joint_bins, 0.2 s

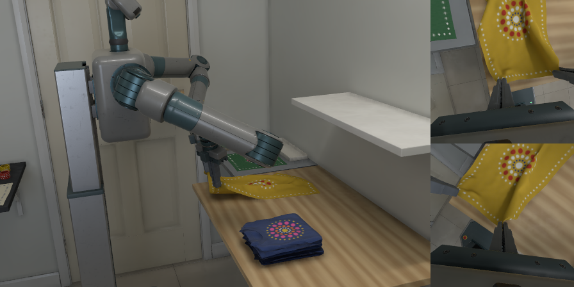R joints 63 26 -99 136 -132 89 85, 368 -33 79, 14 15 -98, 44 -90 -7, 3. L joints 84 37 -125 141 44 -66 -66, 373 140 78, 14 -15 -98, -4 -99 14, 2. Torso joints 779. Base. Camera -31 -1631 764, 23 92 -30, 97 -26 -5

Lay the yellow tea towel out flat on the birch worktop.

121 130 130 125 127 127 137 10 122 127 126 125 124 130 128 0 128 128 128 128
